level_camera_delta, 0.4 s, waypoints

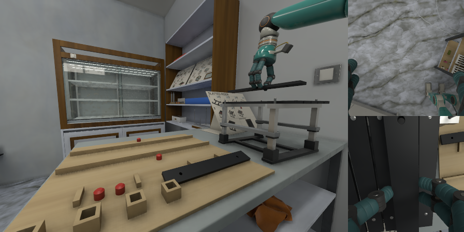R 349 -71 497, -9 100 -3, -92 -10 -37, 31, tips 0 -25 145, 12 23 147, -12 23 147. L -614 -170 -143, -19 97 18, 70 0 71, 126, tips 0 75 145, 12 -74 147, -12 -74 147. Base. Head -46 6. Camera 184, 0 10 100, 100 0 0

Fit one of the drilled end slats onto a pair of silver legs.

R612510530500501502485t500513496i500490497m500490497 L500500500 B500500500 E500501
